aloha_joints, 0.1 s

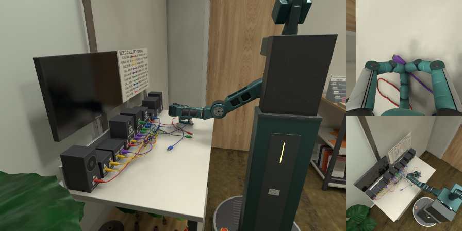R joints -90 48 43 -75 -110 -86, 262 473 6, 54 -21 -81, -76 29 -58, 2, tips 0 -6 134, 9 5 136, -9 5 136. Torso joints 547. Base. Camera -993 284 535, 91 22 -35, 23 -97 -1
[-1.565, 0.844, 0.757, -1.311, -1.927, -1.504, 0.01, 0.000, -0.006, 0.134, 0.009, 0.005, 0.136, -0.009, 0.005, 0.136, 0.547, 0.000, 0.000, 0.000]

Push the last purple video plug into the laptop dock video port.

[-1.564, 0.845, 0.753, -1.310, -1.925, -1.501, 0.00, 0.000, -0.001, 0.131, -0.003, -0.002, 0.126, 0.003, -0.002, 0.126, 0.547, 0.000, 0.000, 0.000]
